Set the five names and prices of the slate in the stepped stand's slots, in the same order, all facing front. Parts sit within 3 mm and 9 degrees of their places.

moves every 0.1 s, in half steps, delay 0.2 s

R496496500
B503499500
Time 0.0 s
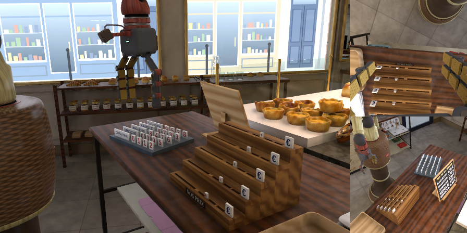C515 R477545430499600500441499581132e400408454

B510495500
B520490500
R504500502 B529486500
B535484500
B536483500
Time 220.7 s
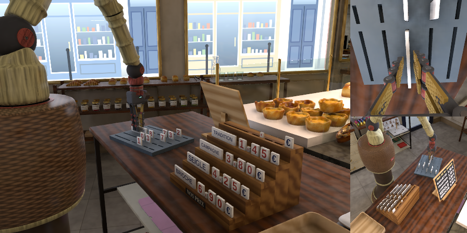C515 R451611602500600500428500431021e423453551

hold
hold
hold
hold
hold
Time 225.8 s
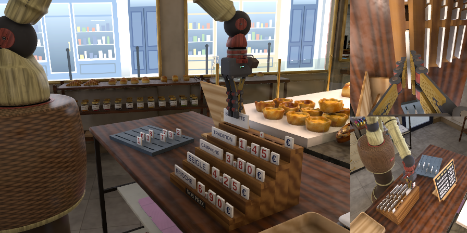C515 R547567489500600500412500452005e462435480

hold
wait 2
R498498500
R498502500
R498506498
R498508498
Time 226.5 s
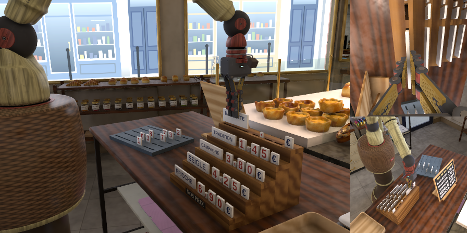C515 R547567490500600500412500452005e462435481

R498508500
R498508500
R496508502
R496508500
R496506502
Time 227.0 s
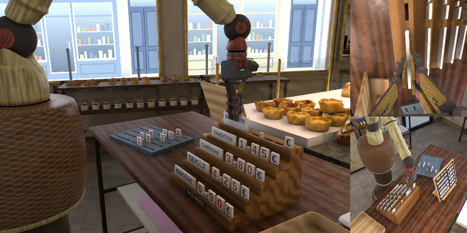C515 R547569489500600500412500452005e463436481

R498506500
R498506500
hold
hold
hold
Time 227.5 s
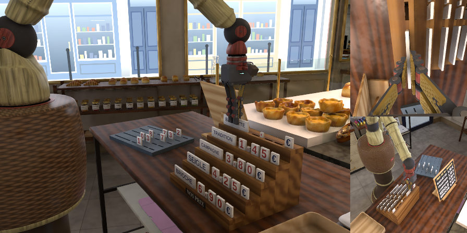C515 R548572489500600500412500452005e464438481

R496496502
hold
R496496502500500500515
hold
hold
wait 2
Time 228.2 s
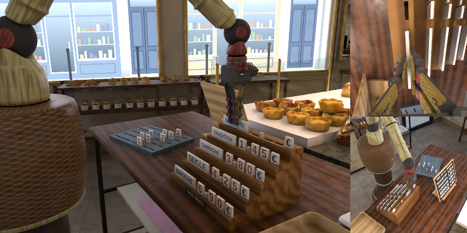C515 R547572489500600500412500452007e464438481

hold
R498492500
R498478500
R494460501
R487440507
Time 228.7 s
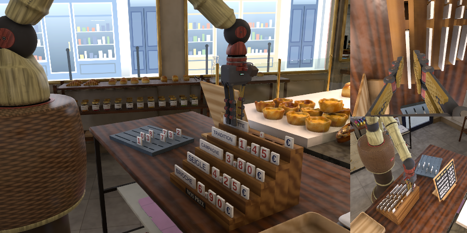C515 R547572489500600500412500452021e464437481

R472440520500498500500
R446460540500496500500
R423488558500496500500
R410502571500494500500
R405510574500492500500
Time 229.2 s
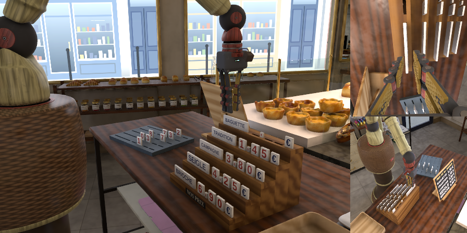C515 R540561495500600500413500450021e454428484

R406524572500492502500
R408536568500492502500
R410544567502494502500
R412546567502492500500
R412546567502492500500
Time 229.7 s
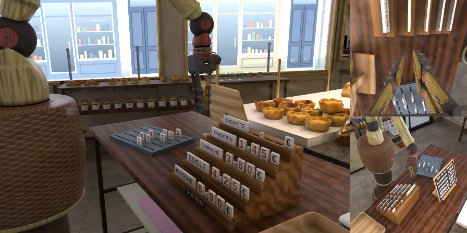C515 R518567513501600499417500445021e445424492

R412546569502492500500
R412544569502492502500
R410546567500492502500
R412546567500492500500
R410548567502492500500
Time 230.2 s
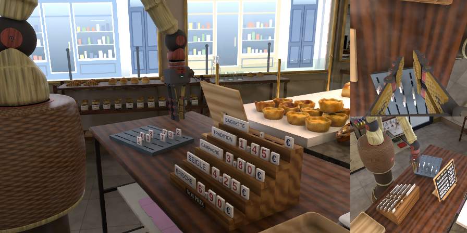C515 R496580530500600500421500439021e439426503

R412546567502492500500
R412546565502492502500
R414546567502492502500
R414546565502494502500
R419544561502494500500
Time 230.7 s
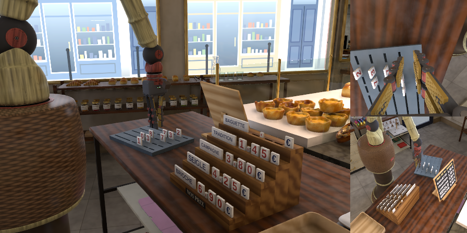C515 R476591545501600499425500434021e435430515

R431540552
R451530536
R472518520502498502500
R489504507
hold
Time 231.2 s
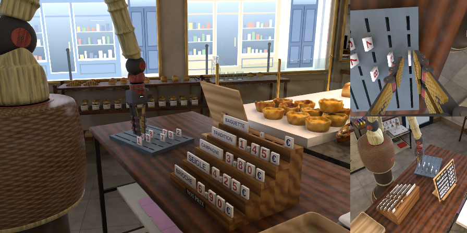C515 R457602560501600499427500431021e429437528

R502496498502500500500
hold
R500498498
R498508498
R498520496
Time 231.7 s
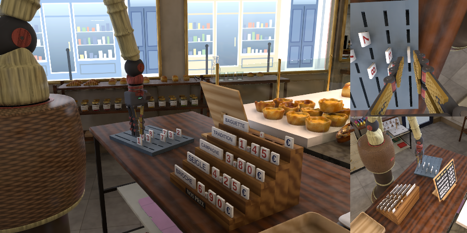C515 R456603561500600500428500431021e428438529

R498530496
R500532496
R500522498
hold
hold
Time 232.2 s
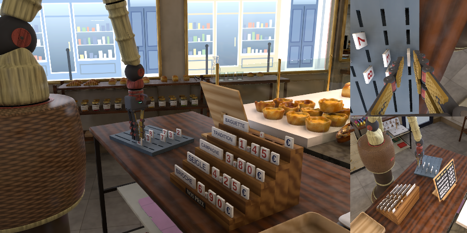C515 R456610561500600500428500431021e431443532

hold
hold
hold
hold
R501498494
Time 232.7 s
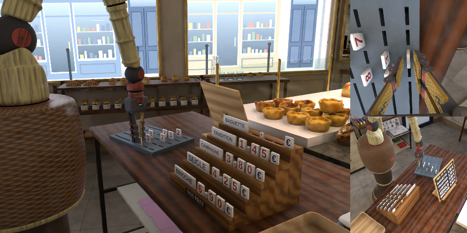C515 R456611561500600500428500431021e431443532

R503498494
hold
hold
hold
R498496498500500500479
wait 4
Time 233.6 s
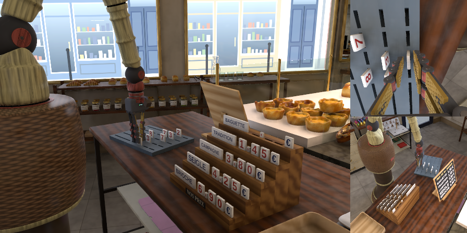C515 R456611560500600500428500431021e431443532

hold
hold
hold
hold
hold
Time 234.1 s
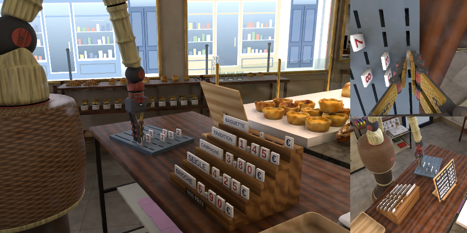C515 R456611560500600500428500431006e431443532

R500494496
R500482496
R500462496
R500432498
R503414492
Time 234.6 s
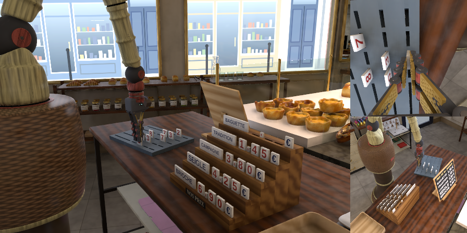C515 R456610560500600500428500431005e431442531

R520414478500502500500
R540430459
R563448439500504502500
R578458428500504500500
R585462421498506500500
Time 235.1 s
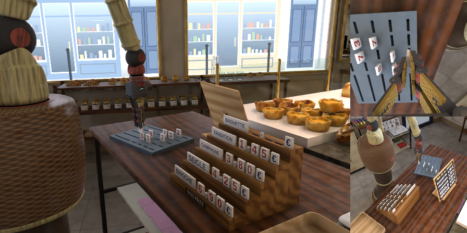C515 R461591555500600501427501431005e428428518

R585462421498506498500
R583462421498506498500
R583460421498506498500
R583460421498506500500
R585462421498506500500
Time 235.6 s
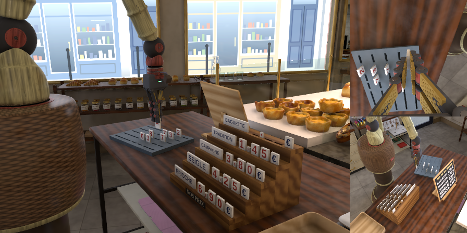C515 R481582538500600501424501435005e433424507

R585462421498508498500
R585462421498508498500
R583462423498508500500
R583462423498506500500
R585462423498506498500
